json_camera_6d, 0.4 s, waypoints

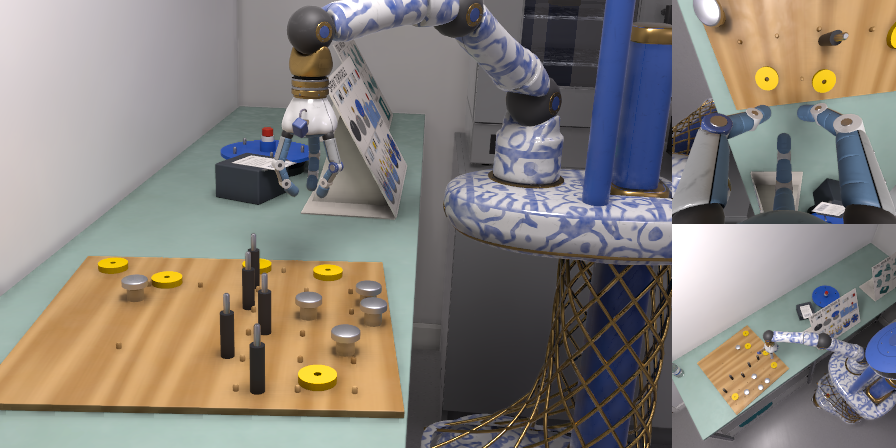R -44 -62 1359, -2 95 31, -79 -20 58, 36, tips 0 -26 147, 22 13 147, -23 13 147. Base. Camera 530, 2 -95 -32
{"arm": {"position": [-0.044, -0.062, 1.359], "rotation": [-0.611, 0.230, -0.757, -0.791, -0.202, 0.577], "gripper": 0.036, "thumb": [0.000, -0.026, 0.147], "index": [0.022, 0.013, 0.147], "middle": [-0.023, 0.013, 0.147]}, "base": [0.000, 0.000, 0.000]}

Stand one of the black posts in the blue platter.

{"arm": {"position": [-0.044, -0.061, 1.359], "rotation": [-0.617, 0.229, -0.753, -0.787, -0.202, 0.583], "gripper": 0.037, "thumb": [0.000, -0.026, 0.147], "index": [0.022, 0.013, 0.147], "middle": [-0.022, 0.013, 0.147]}, "base": [0.000, 0.081, 0.000]}
